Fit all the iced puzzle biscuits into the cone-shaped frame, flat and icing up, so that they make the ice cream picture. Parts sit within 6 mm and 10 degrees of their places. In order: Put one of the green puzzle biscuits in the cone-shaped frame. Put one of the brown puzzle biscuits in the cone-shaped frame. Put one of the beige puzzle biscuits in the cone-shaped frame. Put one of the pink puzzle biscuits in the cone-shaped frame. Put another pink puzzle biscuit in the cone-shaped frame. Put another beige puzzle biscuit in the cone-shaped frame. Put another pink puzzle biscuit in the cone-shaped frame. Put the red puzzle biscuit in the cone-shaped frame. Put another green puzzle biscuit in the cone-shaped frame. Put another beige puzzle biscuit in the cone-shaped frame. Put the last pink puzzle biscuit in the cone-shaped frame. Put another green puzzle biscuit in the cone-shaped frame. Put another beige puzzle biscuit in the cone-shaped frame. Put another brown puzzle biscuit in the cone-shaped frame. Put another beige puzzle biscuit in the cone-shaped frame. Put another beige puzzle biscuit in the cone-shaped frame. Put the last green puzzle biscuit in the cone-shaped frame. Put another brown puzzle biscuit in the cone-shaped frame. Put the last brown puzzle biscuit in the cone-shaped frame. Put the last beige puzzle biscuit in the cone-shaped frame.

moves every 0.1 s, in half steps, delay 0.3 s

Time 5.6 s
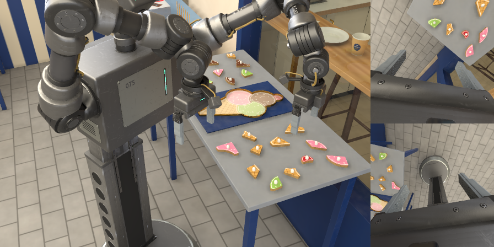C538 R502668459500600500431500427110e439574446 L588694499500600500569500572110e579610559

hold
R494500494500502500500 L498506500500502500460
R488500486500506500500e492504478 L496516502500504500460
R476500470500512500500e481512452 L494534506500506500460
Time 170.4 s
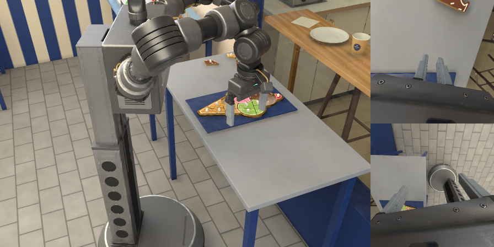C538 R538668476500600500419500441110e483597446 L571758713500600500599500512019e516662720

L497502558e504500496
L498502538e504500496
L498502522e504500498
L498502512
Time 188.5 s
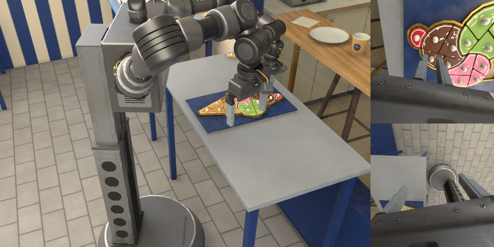C538 R539668475500600500419500441110e484596445 L590758660500600500407500462019e543661692

L454498629500466500500e433492575
L454500629500466500500
L454500627500466500500
L454500627500466500500
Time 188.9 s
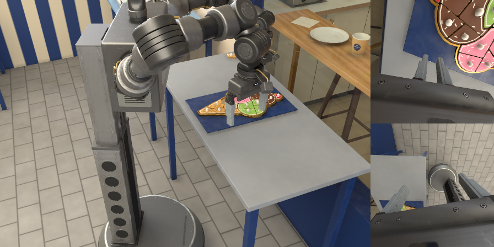C538 R539668476500600500419500441110e484596445 L582758684500600500418500443019e530660708

L454498627500466500500
L454500629500466500500
L454500629502466500500
L454500629502466502500
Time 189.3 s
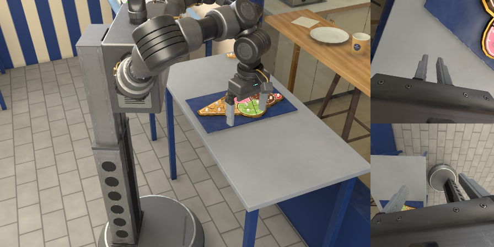C538 R538668476500600500419500441110e484596446 L573758709500600500433500425019e517660719

L454500629500466502500
L456500623500466500500
L458500617502466500500
L463502604502468500500
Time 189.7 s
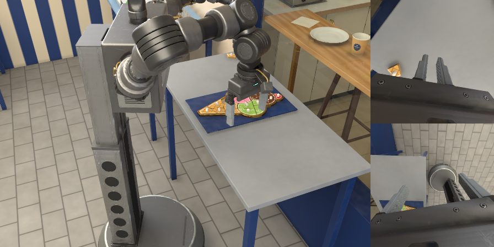C538 R538668476500600500419500441110e484596446 L564758734500600500452500412019e509662724

L469502586502472500500
L477502564502478500500
L483502548502486500500
L490504530500492500500
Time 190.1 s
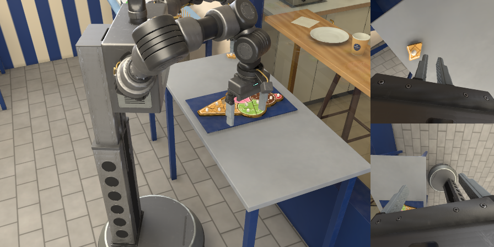C538 R538668476500600500419500441110e484596446 L556758756500600500473500404019e509664724

L494502516
L498502506500498500500
hold
hold
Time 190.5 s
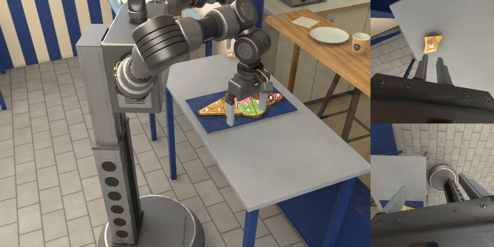C538 R539668476500600500419500441110e484596446 L553759764500600500482500402019e512667722

hold
L506508498
L512518498
L518532496e526524480
L520540496e530534474
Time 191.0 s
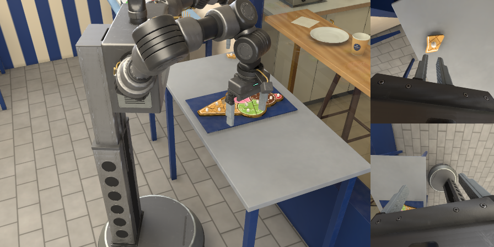C538 R538668476500600500419500441110e484596446 L553759765500600500482500402019e513668721

L518542498
L514538498
L508528500
L502518500
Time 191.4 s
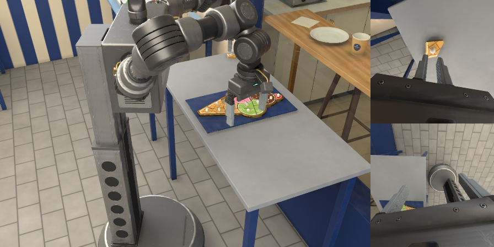C538 R539668476500600500419500441110e484596446 L556765764500600500482500402019e519674716

hold
L500502500
hold
hold
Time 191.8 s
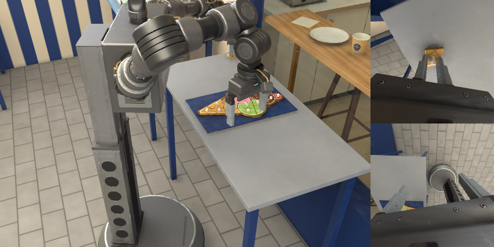C538 R539668476500600500419500441110e484596446 L557770764500600500482500402019e521679714

hold
L500500500500500500492
hold
hold
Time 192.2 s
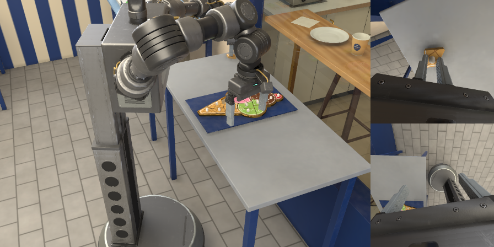C538 R539668476500600500419500441110e484596446 L557770764500600500482500402019e521679714

hold
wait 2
L500492500
L500480500
L498466496
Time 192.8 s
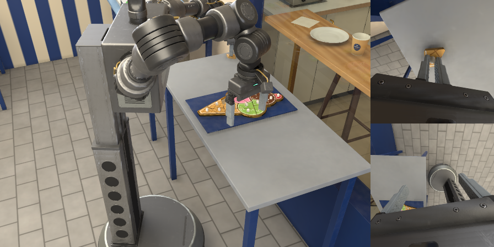C538 R539668476500600500419500441110e484596446 L557770764500600500482500402012e521679714

L496456488500502500500
L494454474500506500500
L491458454500514500500
L489466430500520500500
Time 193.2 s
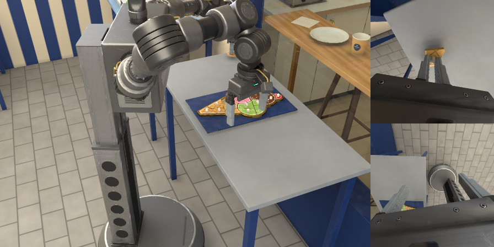C538 R539668476500600500419500441110e484596446 L557765763500600500482500402012e518673717

L487476408500526500500
L485488390500528500500
L482496378500532500500
L480500370498534502500
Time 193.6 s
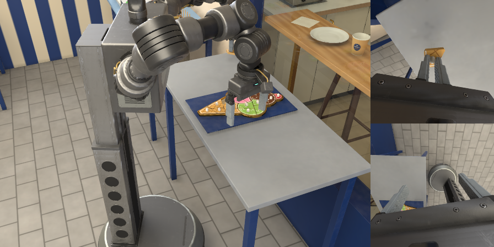C538 R538668476500600500419500441110e484596446 L555758751500600501470501404012e505663726

L480500366498534502500
L480502366498534502500
L478502366498534500500
L478502366498534500500e524496492
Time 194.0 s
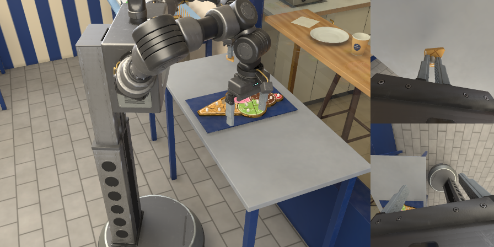C538 R538668476500600500419500441110e484596446 L552758728500600501450501413012e497661729

L478502368498532502500e538494486
L480502368498532502500
L480502366498534502500
L480500366498534502500
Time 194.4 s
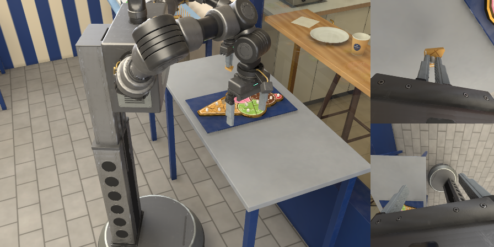C538 R538668476500600500419500441110e484596445 L548758703501600501433501426012e501661728

L480502368498534502500
L480502372498534500500e587500443
L480502378500534500500e591500435
L483504388500532500500
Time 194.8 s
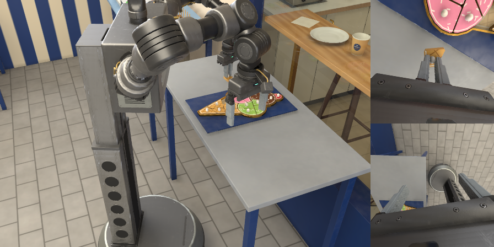C538 R538668476500600500419500441110e484596446 L544758677500600501418500443012e514662721

L485508402498528502500
L489512422498522502500
L491512444500516500500
L494512464500512500500
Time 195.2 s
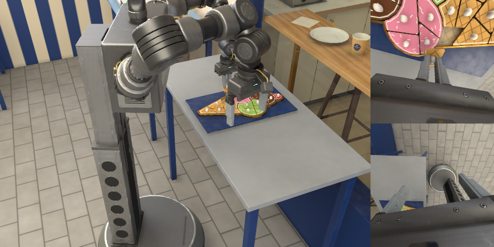C538 R539668475500600500419500441110e484596446 L541759655500600501407500462012e530663708

L496508480
L498504490498504500500
hold
hold
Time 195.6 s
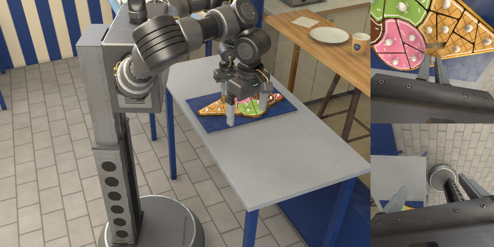C538 R539668476500600500419500441110e484596446 L540761647500600501405500470012e537666701

L500500500
hold
hold
L500504500
L500510500
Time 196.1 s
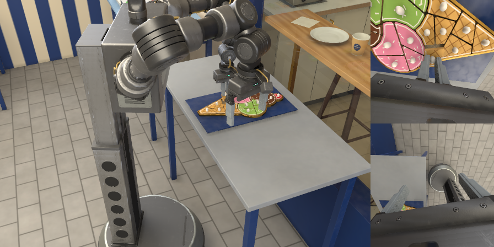C538 R539668476500600500419500441110e484596446 L540761646500600500404500471012e537666701

L500516500
L500522500
L500526500
L500526500
L500520500
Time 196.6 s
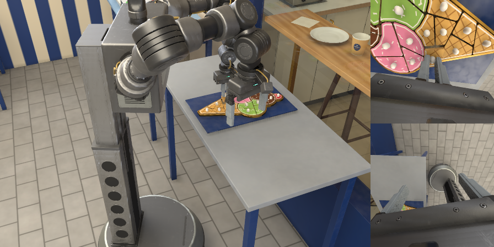C538 R538668476500600500419500441110e484596446 L540763646500600500404500471012e537668700

L500514502
hold
L500502500
hold
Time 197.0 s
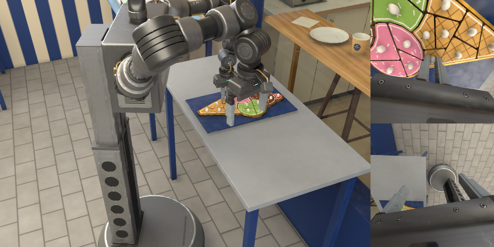C538 R539668476500600500419500441110e484596446 L540768646500600500404500471012e537671700

hold
L500502500500500500507
hold
hold
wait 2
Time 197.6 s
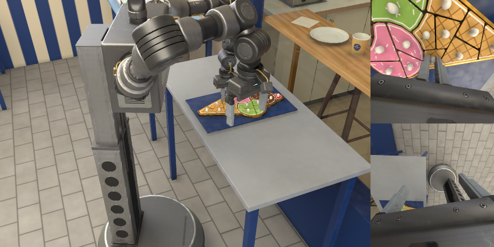C538 R538668476500600500419500441110e484596446 L540768646500600500404500471012e537671700

L500498500
L500490500
L500478500
L498458502
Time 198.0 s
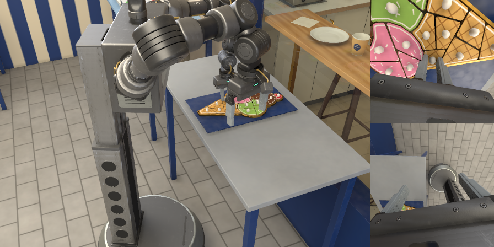C538 R539668476500600500419500441110e484596446 L540769646500600500404500471019e537671700

L496438510
L494420522e484434522
L488408538
L483404558e447414551
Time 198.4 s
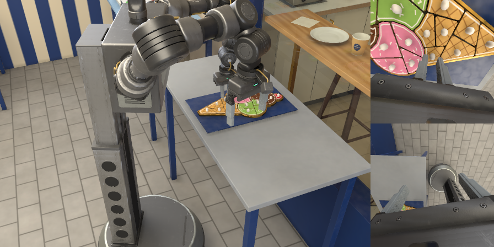C538 R539668476500600500419500441110e484596446 L539762647500600500404500471019e536667701

L475406578e419422569
L471414594e395434577
L467430604e375460584
L467450606
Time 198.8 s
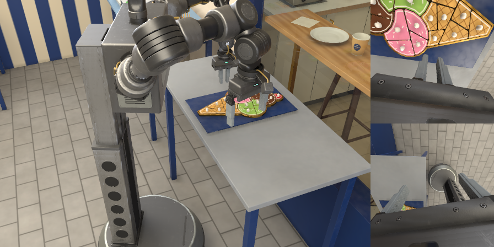C538 R539669475500600500419500441110e484596446 L537743657500600500404500471019e526651712

L467470602
L471484594
L475494584e404526537
L481498568e428510521
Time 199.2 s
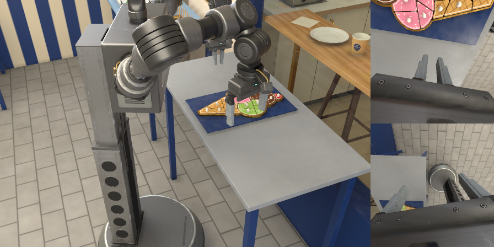C538 R538668476500600500419500441110e484596446 L531733677500600499404500471019e502648727

L487500550e450500513
L492500532e470496506
L496500518e484496504
L498500510
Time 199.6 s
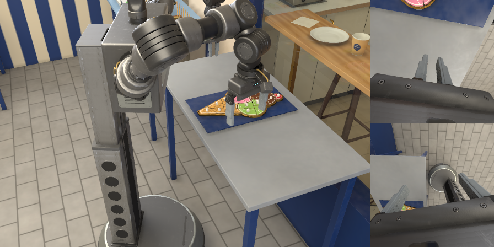C538 R538668476500600500419500441110e484596446 L526732690500600499404500471019e486651733

hold
hold
hold
hold
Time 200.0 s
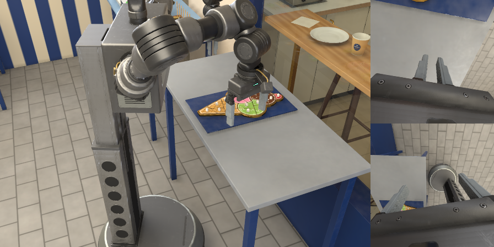C538 R539668476500600500419500441110e484596446 L526732693500600500404500471019e484651733

hold
hold
hold
hold
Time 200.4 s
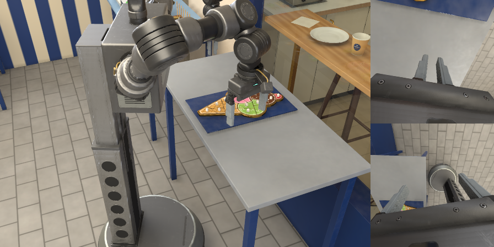C538 R538668476500600500419500441110e484596446 L526732693500600500404500471019e484651733

hold
hold
hold
hold
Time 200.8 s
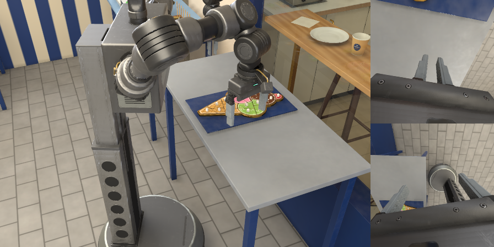C538 R539668476500600500419500441110e484596446 L526732693500600500404500471019e484651733

done
